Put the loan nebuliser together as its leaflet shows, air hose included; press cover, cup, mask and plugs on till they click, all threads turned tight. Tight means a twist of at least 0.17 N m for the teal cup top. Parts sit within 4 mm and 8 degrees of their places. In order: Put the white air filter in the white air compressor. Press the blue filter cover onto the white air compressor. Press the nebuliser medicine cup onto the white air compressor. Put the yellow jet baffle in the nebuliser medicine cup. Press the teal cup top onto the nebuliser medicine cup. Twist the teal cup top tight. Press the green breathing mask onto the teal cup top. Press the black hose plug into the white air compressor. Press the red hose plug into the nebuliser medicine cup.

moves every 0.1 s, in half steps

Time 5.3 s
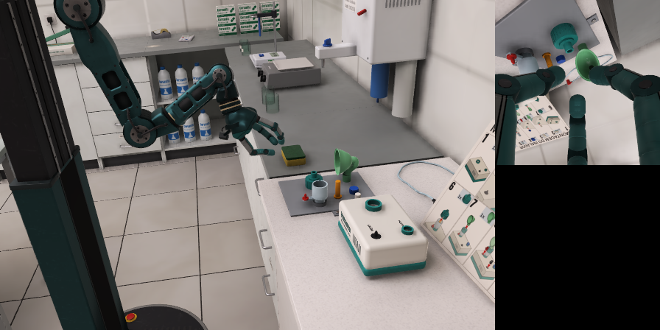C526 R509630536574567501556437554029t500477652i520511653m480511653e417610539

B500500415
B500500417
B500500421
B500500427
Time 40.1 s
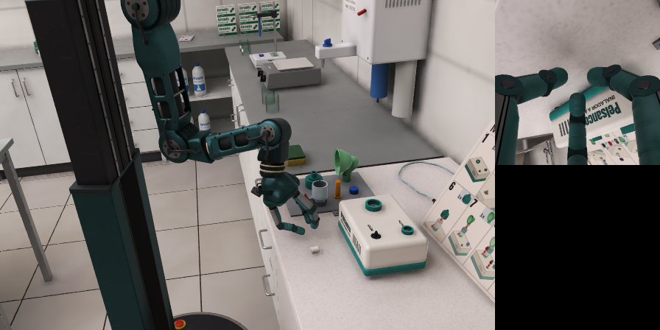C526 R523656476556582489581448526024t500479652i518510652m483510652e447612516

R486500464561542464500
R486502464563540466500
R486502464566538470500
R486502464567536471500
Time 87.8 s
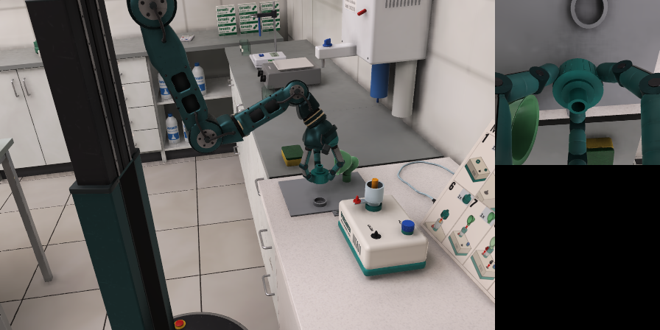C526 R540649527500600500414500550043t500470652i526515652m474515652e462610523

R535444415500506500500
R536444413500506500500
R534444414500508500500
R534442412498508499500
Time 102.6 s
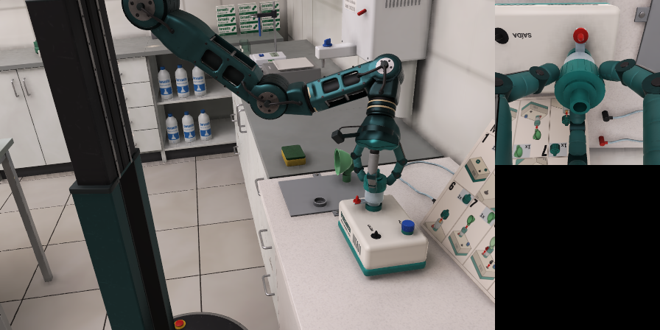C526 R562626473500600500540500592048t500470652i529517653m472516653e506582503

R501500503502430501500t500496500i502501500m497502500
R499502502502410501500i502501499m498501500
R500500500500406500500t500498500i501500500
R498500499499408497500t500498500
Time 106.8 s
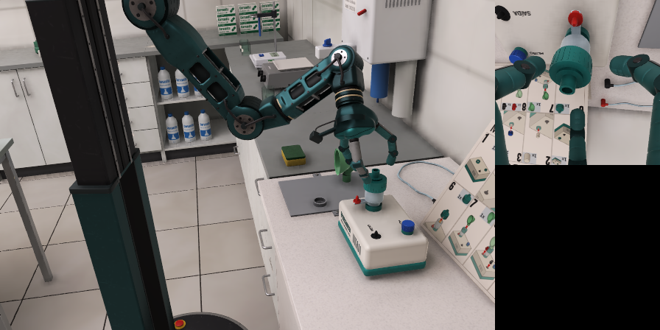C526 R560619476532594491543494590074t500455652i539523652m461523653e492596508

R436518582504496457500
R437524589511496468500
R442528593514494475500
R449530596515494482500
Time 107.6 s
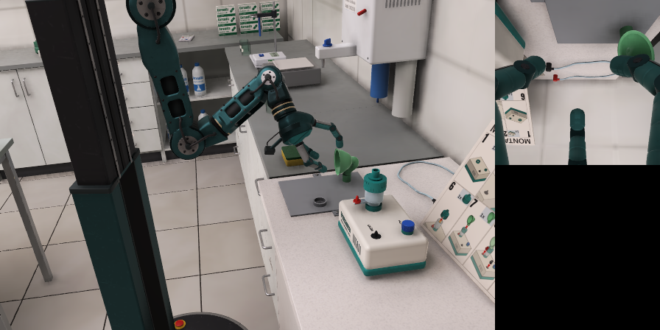C526 R540630518567574505530467590074t500455652i539523652m461523653e451612519

R488532607505498472500
R497532602504498467500
R512530580504498474500
R526526553503498482500
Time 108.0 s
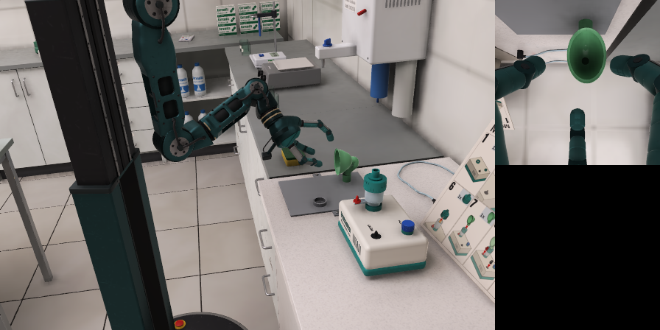C526 R541636537580560507522460589074t500455652i539523652m461523653e442612518

R530518527
R522512511
R511504500
R503502499501500498500
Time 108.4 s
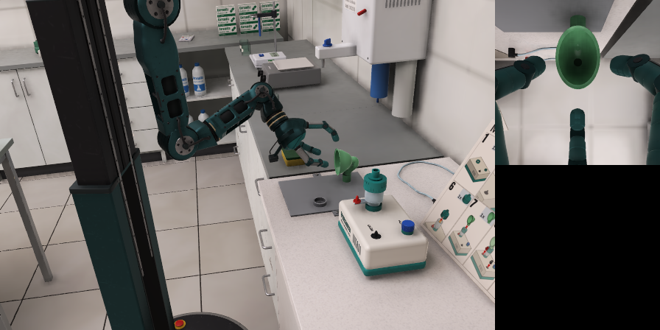C526 R545638539581558507521459589074t500455652i539523652m461523653e445612519

hold
R498500499500500500500
hold
R502500501
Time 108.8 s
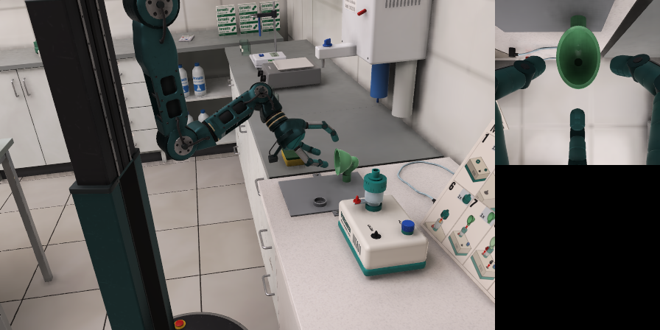C526 R544638539582557507521459589074t500455652i539523652m461523653e445612519

R504500501
R514498501
R529498503
R547506506500498500500
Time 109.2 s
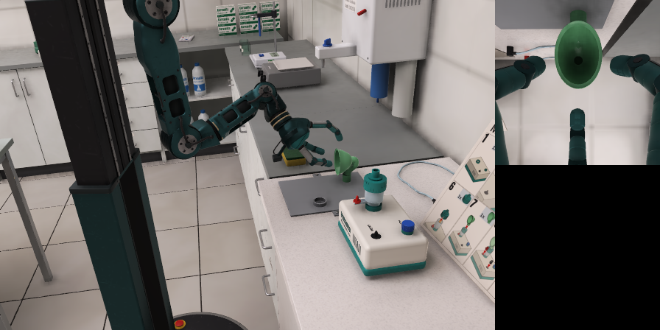C526 R549638540582557508521459589074t500455652i539523652m461523653e447612520

R557516507
R560528506
R556534505
R550534504
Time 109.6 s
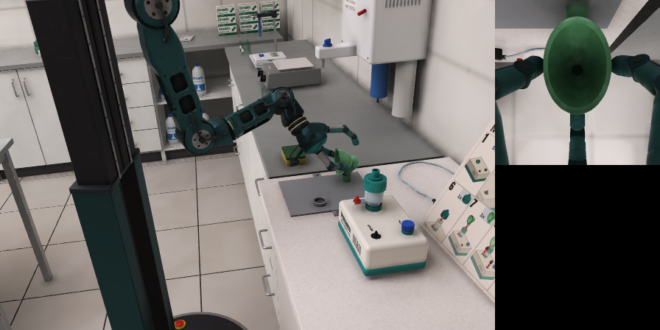C526 R559643541581557508520459589074t500455652i539523652m461523653e456611524

R540528503
R529520503
R519512501
hold
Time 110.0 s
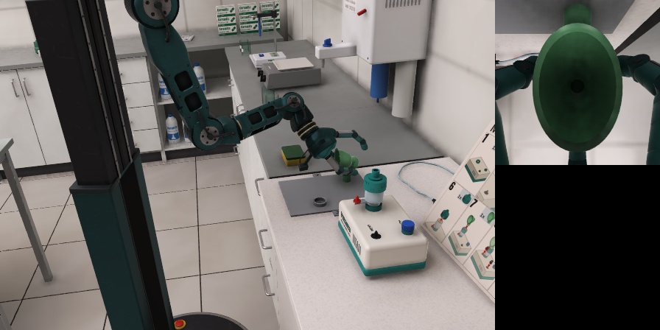C526 R566648541582557508520459589074t500455652i539523652m461523653e462610526

hold
hold
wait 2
Rt500505500i496498500m504497500
hold
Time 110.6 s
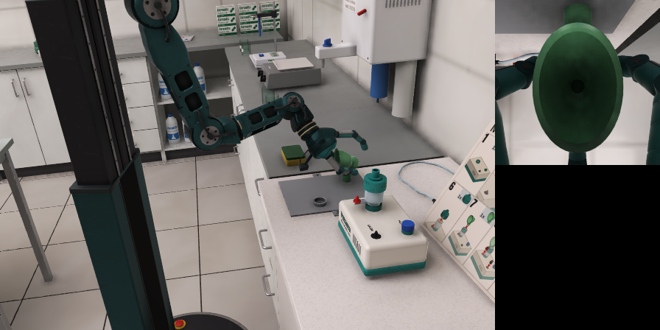C526 R566647541581557508520459589070t500457652i538522652m462522653e462609526

Rt500505500i496498500m504497500
Rt500505500i496498500m505497500
Rt500505500i496498500m505497500
Rt500505500i496498500m505497500
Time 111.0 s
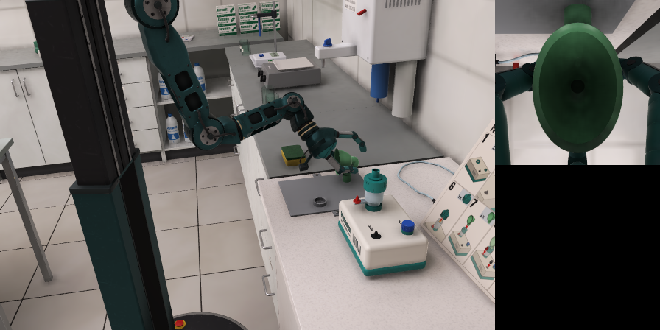C526 R566647541581557508520459589058t500464652i534519652m468519653e462609526

Rt500505500i496498500m505497500
Rt500505500i496498500m505497500
Rt500505500i496498500m505497500
Rt500505500i496498500m505497500
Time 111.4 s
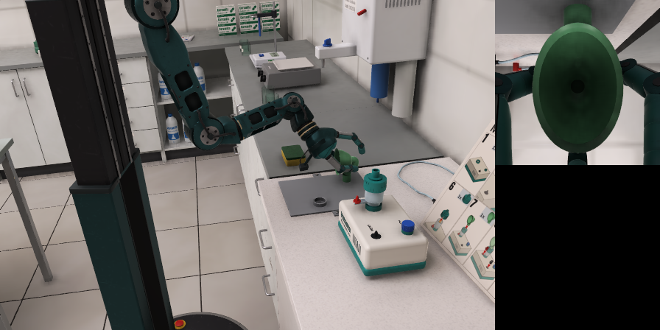C526 R566648541581557508520459589046t500470652i529517652m474515653e462609526

Rt500505500i496498500m505497500
Rt500505500i496498500m505497500
Rt500505500i496498500m505497500
Rt500505500i496498500m505497500
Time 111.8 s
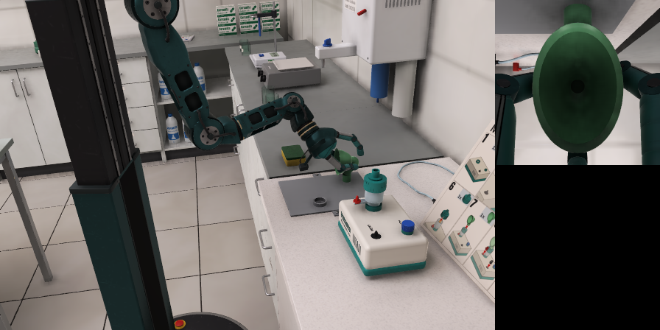C526 R566648541581557508520459589034t500476652i525514652m479512653e462609526

Rt500505500i496498500m505497500
Rt500505500i496498500m505497500
Rt500505500i496498500m505497500
Rt500505500i496498500m505497500
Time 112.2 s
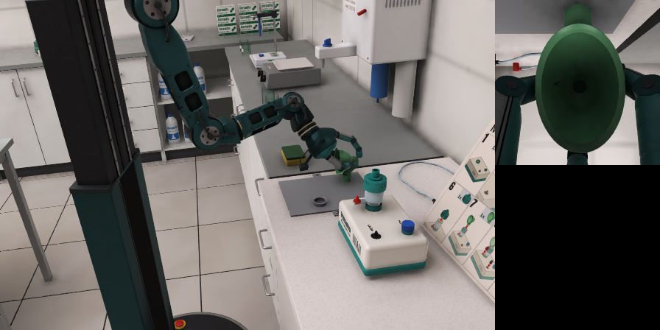C526 R566647541581557508520459589023t500482652i520512652m485509653e462609526

Rt500505500i496498500m505497500
Rt500500499i496498500m501499499
Rt500505498i494497498m508496496
Rt500513493i484491491m518490489
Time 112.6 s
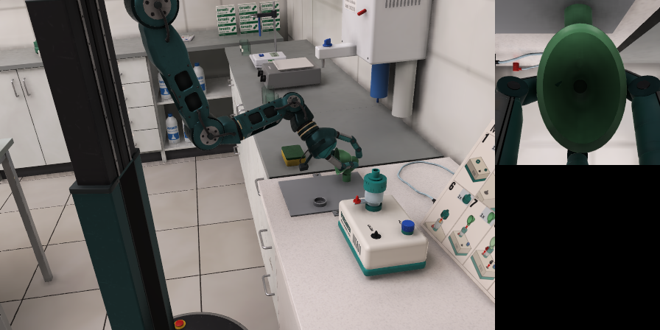C526 R566647541581557508520459589019t500484652i519511653m486508653e462609526

Rt500516492i481489489m521488487
hold
Rm519489488
Rt500514493
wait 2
R500494500
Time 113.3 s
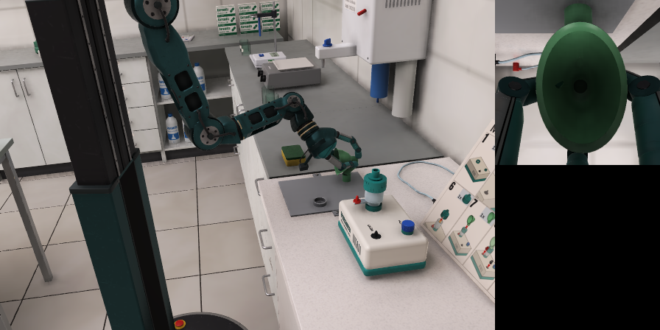C526 R566647541581557508520459589017t500485652i518510652m487507652e462609526

R500480500
R501462496
R502452490
R501448470
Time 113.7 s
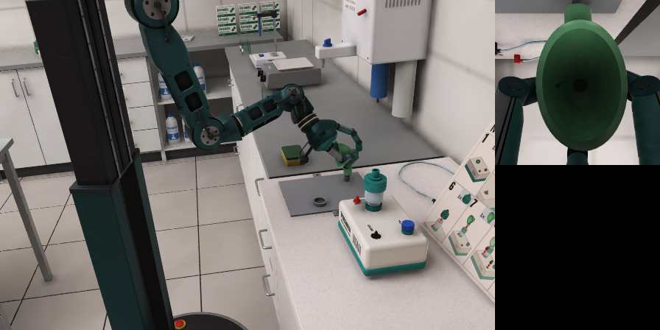C526 R566640540581558508520459589017t500485652i518510652m488507652e462609526

R500446444500502500500
R501442421
R500438406
R501436399500502500500
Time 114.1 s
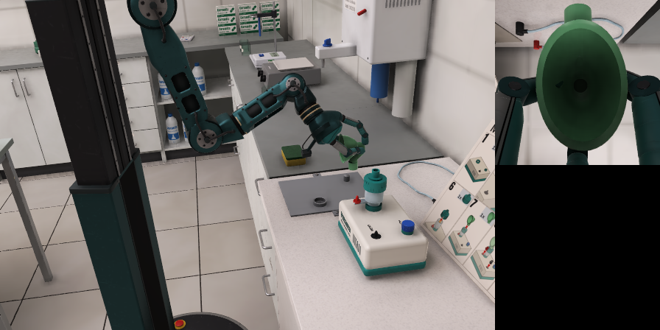C526 R566628523581558508521459589017t500485652i518510652m488507652e462610523

R501436399
R503436400i482489489m518490489
R501436399498502499500
R501436399498504499500
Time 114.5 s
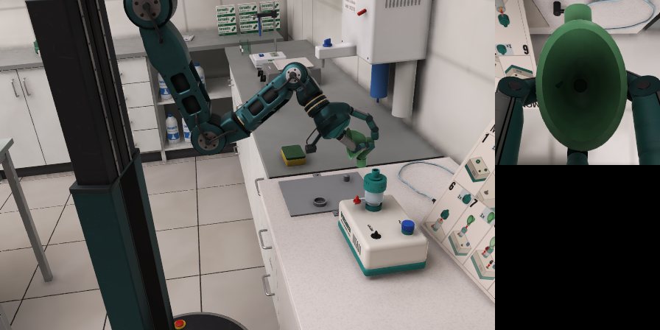C526 R566614502581558507522459589017t500485652i518510652m488507652e466609518

R500434401
R500436401
R501438399500502500500
R501446410
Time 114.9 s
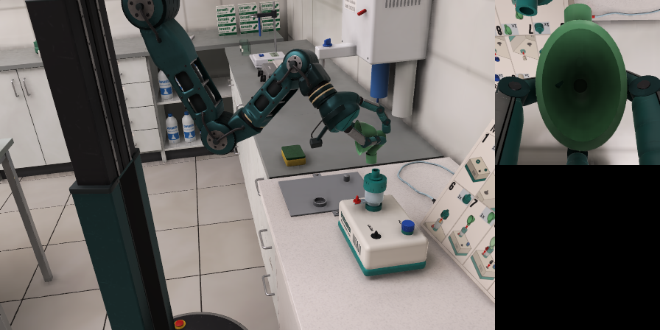C526 R567601482582557506523459588017t500485652i518510652m488507652e475605509

R499464425500502500500
R500486451500502500500
R500504478
R500510496
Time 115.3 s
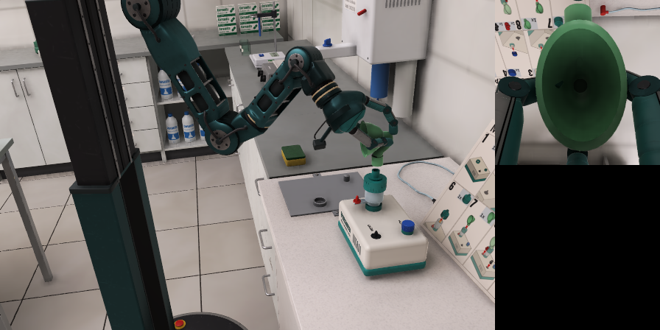C526 R567599473582558505523459588017t500485652i518510652m488507652e478603504

R499508502
hold
hold
Ri482488489
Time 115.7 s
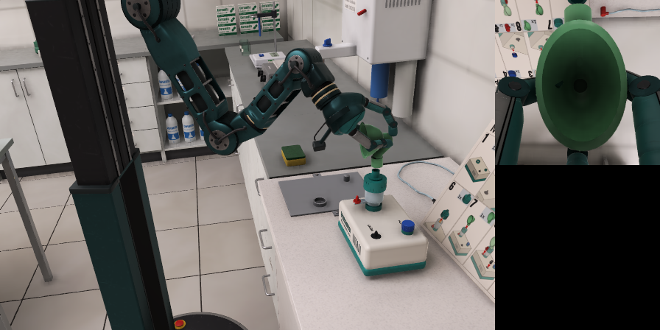C526 R567600473582557505523459588017t500485652i518510652m488507652e478603504

R501504498501500503500
R501510496506502507500i482488489
R502518494506502507500i482488489
R501522496i482488489m517490490
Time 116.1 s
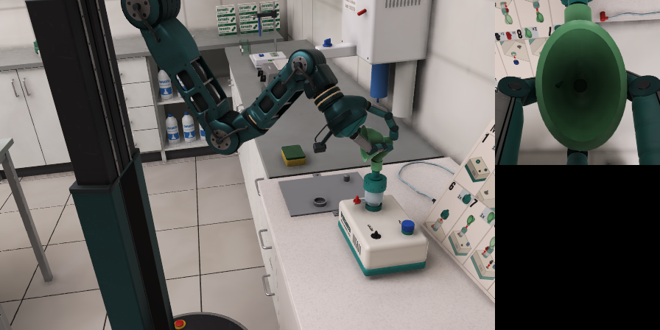C526 R567602473580560506526457587017t500485652i518510652m488507652e479603503

R500524500501500503500i482488489
R499522502i482488489
R499516502i482488489
Ri482488489
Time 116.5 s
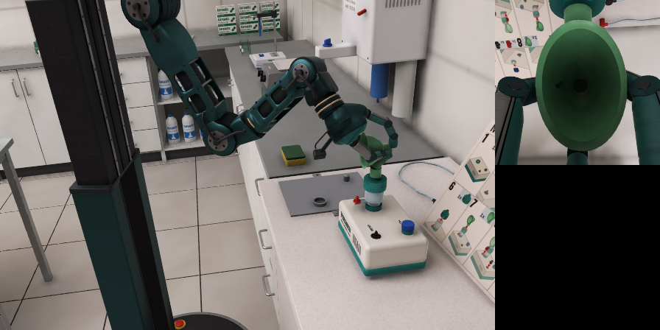C526 R567606473579561506526457587017t500485652i518510652m488507652e477604504

Ri482488489
Ri482488489
Ri482488489
R500504500i482488489
R500512500i482488489
R500520500i482487489
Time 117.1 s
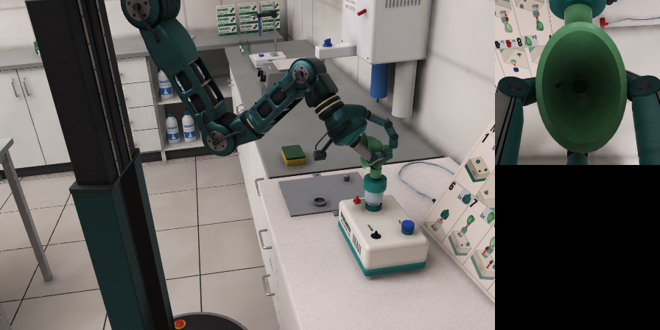C526 R567607473580560506526457587017t500485652i518510652m487507652e476604504

R498524499t500515492i480486487m520488487
R498526499t500517491i478485485m523486485
Rt500519490i475484483m526485482
Ri476484483
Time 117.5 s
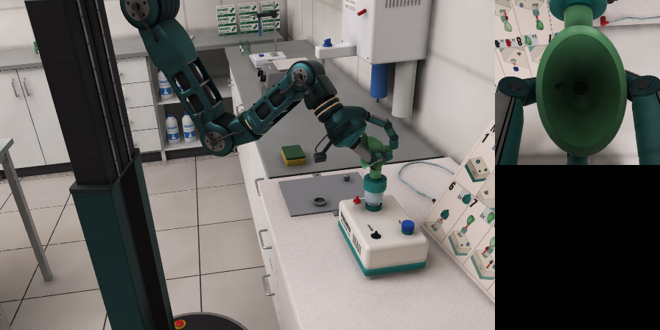C526 R567607473581559506525457587017t500486651i517510651m487508652e476604505

Rt500519489i476486485m527485481
hold
R498516499
R498504499
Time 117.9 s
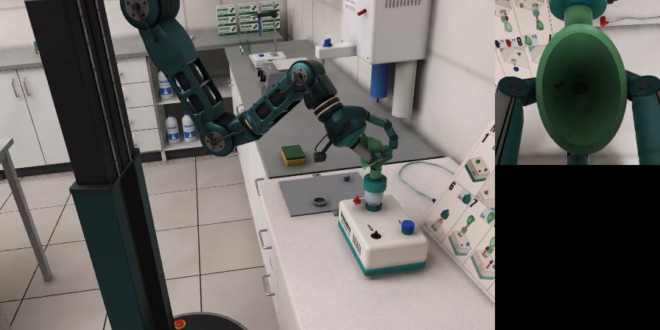C526 R567607473580559506525457587016t500486651i518510651m487507652e476604505

R498496499
R500494500
R500494500
Rt500514493i481489489m518489488
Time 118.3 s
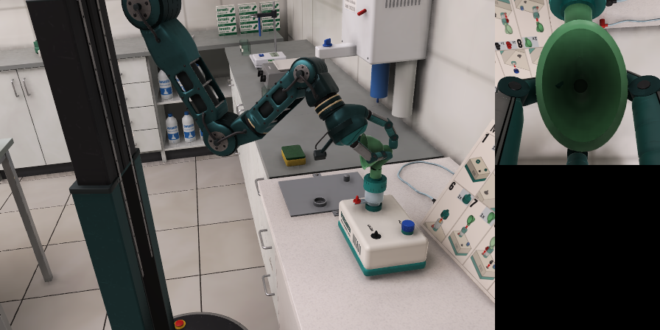C526 R567607473579561506526457586016t500485651i518510652m488507652e477604504

hold
Rt500517491i478487487m521488486
Rt500519490i476486485m523487484
Rt500510495i487492493m512493493
R497498501t500499500i500500501m500500501
R497500501i501500500m499501500
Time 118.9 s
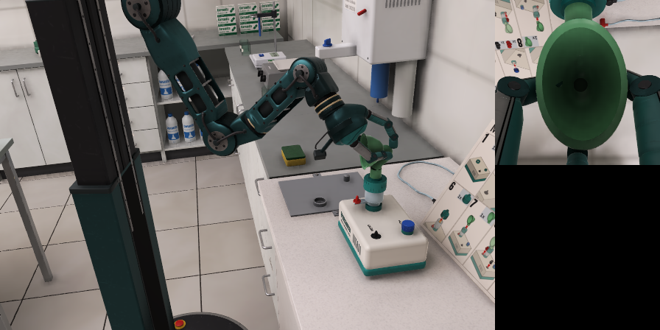C526 R567606473579561506526457587018t500484652i519511652m488507652e477604504

Rt500498500i501501500m498501500
Rt500498500i501501499m498501499
R500502500i502501499m498501499
Rt500491500i507504500m491505500
Rt500486500i512507500m486508500
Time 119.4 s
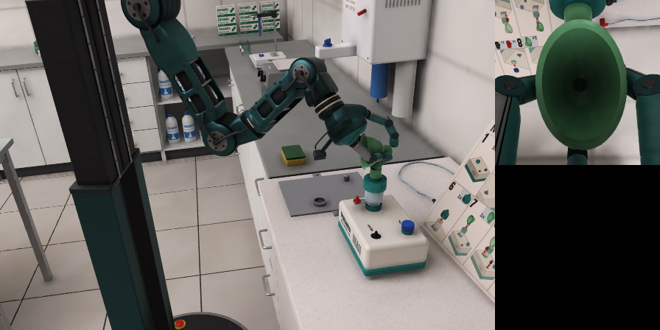C526 R567607473579561506526457587026t500480652i522513652m484509652e477604504

R496494500501500498500t500482500i515509500m483510500
R487482499500500494500t500481500i516509500m482510500
R475460497500500489500
R465438497501500486500i505503500
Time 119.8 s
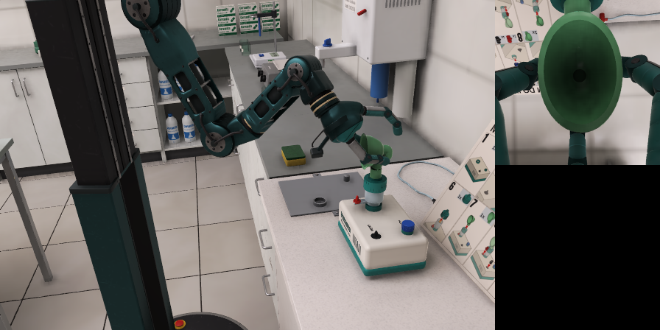C526 R564603473582557506524456587070t500457652i539523652m464521652e475604504

R458430497503500482500t500497500i500500501
R460434497502498484500i499499500
R469450497501498487500
R484466498501500492500
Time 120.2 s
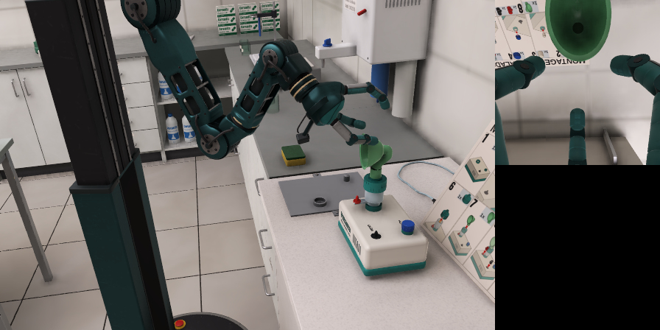C526 R557589472588548507519453586074t500455652i539523652m462522652e473605502

R492486499500500494500
R497494501
R500500500500500500500
hold
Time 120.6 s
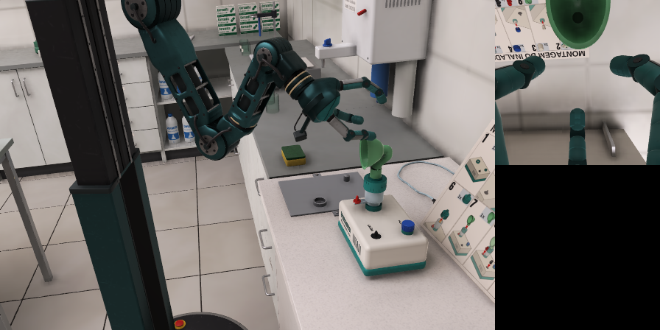C526 R556587472589546507518452586073t500455652i539523652m462522652e473605502

R500500500
hold
R499492502t500505500i495497500m504497500
R497478501502502501500t500511500i491495500m509495500
R500470506506510496500t500512500i490494500m510494500
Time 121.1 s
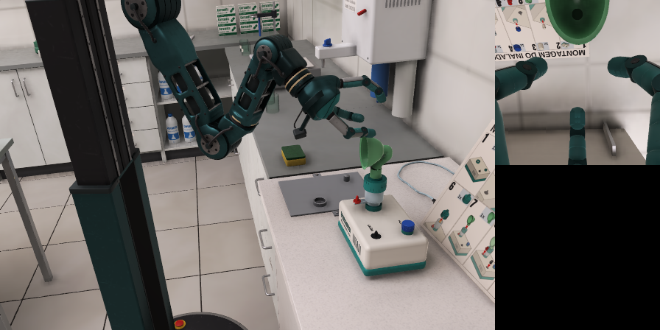C526 R556586472589546507518452586069t500457652i537522652m463521652e474604501

R509476516515522489500t500512500i490494500m510494500
R517490528524532483500t500512500i490494500m510494500
R523500535530538477500t500505500i496498500m504498500
R527506536535540475500t500506498i492496497m508496497
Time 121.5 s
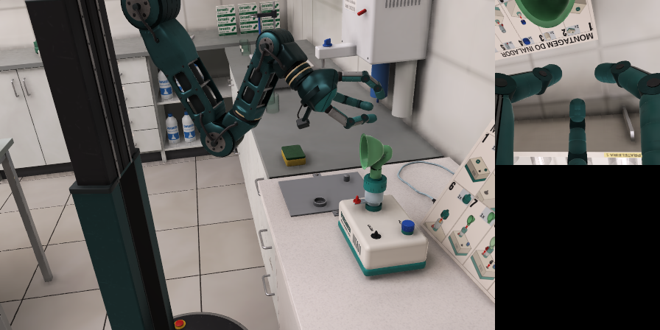C526 R559582476593536494529437572038t500474652i525514652m476514652e475605506

R527508534539538477500t500502500i499499500m501499500
R530508533543536478500t500503501i497498501m503498501
R531508531546532477500t500501501
R533506532547530478500t500505498i494496498m506497498
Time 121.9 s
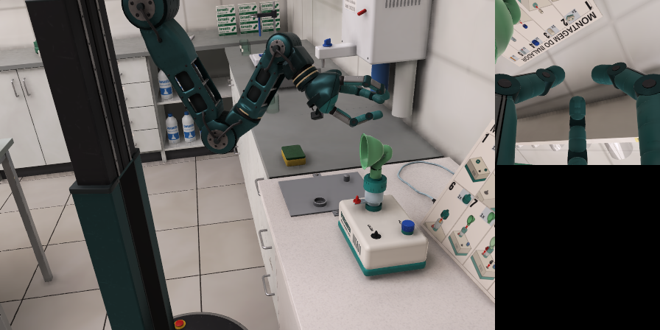C526 R565583483595524478531415542032t500476653i522513653m479512652e475605511

R534506533549530478500t500514494i483490492m516490492
R537506532549528478500t500499500i500500501m500500501
R538506528550528481500i504503502
R537504525551528485500m491505504
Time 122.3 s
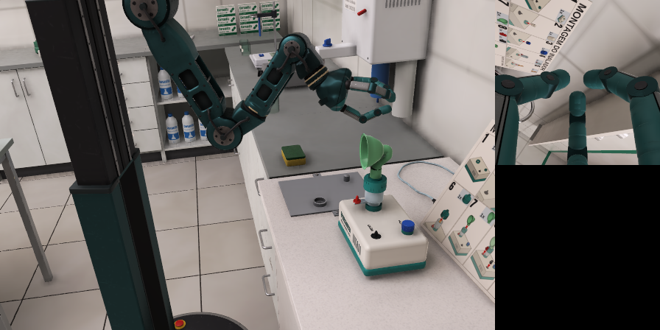C526 R572584489592520467523403504022t500479651i516509651m484509651e478604514

R538502523551530490500i504502501
R539502522548532493500
R541502520547534495500
R541500520546536499500
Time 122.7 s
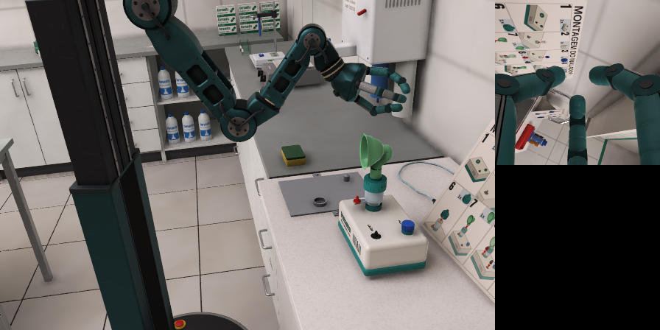C526 R579585493586527456515405471030t500476652i520511652m480512652e488599516

R540500520542538502500
R538500519538540506500
R537500516535544509500
R537500516532546511500
